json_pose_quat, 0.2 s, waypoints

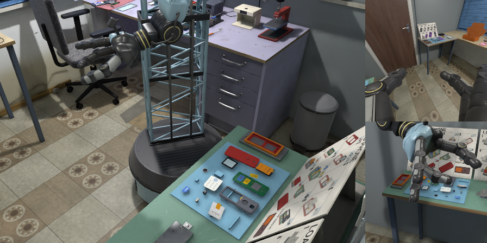R 509 -414 325, 12 -93 -34, -99 -10 -7, 82, tips 0 -61 176, 30 123 158, 0 45 175, -30 123 158. Camera 1421 -356 798, -77 20 -61, 26 97 0
{"arm": {"position": [0.509, -0.414, 0.325], "rotation": [0.363, 0.595, -0.563, 0.445], "gripper": 0.082, "thumb": [0.000, -0.061, 0.176], "index": [0.030, 0.123, 0.158], "middle": [0.000, 0.045, 0.175], "ring": [-0.030, 0.123, 0.158]}}

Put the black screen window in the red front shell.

{"arm": {"gripper": 0.065, "thumb": [0.000, -0.052, 0.176], "index": [0.030, 0.125, 0.157], "middle": [0.000, 0.034, 0.160], "ring": [-0.030, 0.125, 0.157]}}
